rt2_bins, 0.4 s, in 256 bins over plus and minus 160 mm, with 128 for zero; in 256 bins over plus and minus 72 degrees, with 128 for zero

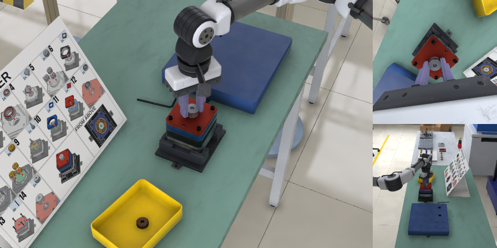R 709 248 118, 1 1 -100, 45 89 1, 28. Camera 204 979 1024, 39 -55 -73, -81 -59 1

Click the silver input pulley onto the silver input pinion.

0 128 128 136 128 128 128 255
